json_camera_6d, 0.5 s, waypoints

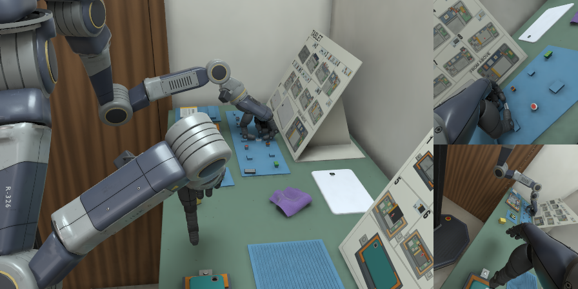R -39 121 761, 2 85 52, -5 -52 85, 96, tips 15 -12 123, 21 106 124, 4 106 125, -13 107 122, -28 104 102. L 124 -10 1271, 5 90 44, -99 0 12, 10, tips 17 -29 106, 18 -65 108, 6 -44 75, -10 -40 66, -22 -39 60. Base. Camera 559, -3 -90 -44
{"right": {"position": [-0.039, 0.121, 0.761], "rotation": [-0.999, 0.045, -0.030, -0.049, -0.517, 0.855], "gripper": 0.096, "thumb": [0.015, -0.012, 0.123], "index": [0.021, 0.106, 0.124], "middle": [0.004, 0.106, 0.125], "ring": [-0.013, 0.107, 0.122], "little": [-0.028, 0.104, 0.102]}, "left": {"position": [0.124, -0.010, 1.271], "rotation": [-0.112, 0.438, -0.892, -0.992, -0.004, 0.123], "gripper": 0.010, "thumb": [0.017, -0.029, 0.106], "index": [0.018, -0.065, 0.108], "middle": [0.006, -0.044, 0.075], "ring": [-0.010, -0.040, 0.066], "little": [-0.022, -0.039, 0.060]}, "base": [0.000, 0.000, 0.000]}

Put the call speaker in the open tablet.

{"right": {"position": [-0.039, 0.122, 0.760], "rotation": [-0.999, 0.045, -0.030, -0.049, -0.518, 0.854], "gripper": 0.096, "thumb": [0.015, -0.012, 0.123], "index": [0.021, 0.106, 0.124], "middle": [0.004, 0.106, 0.125], "ring": [-0.013, 0.107, 0.122], "little": [-0.028, 0.104, 0.102]}, "left": {"position": [0.124, -0.009, 1.271], "rotation": [-0.102, 0.437, -0.893, -0.994, 0.001, 0.113], "gripper": 0.001, "thumb": [0.018, -0.033, 0.106], "index": [0.019, -0.057, 0.107], "middle": [0.006, -0.044, 0.075], "ring": [-0.010, -0.041, 0.066], "little": [-0.021, -0.039, 0.059]}, "base": [0.000, 0.000, 0.000]}
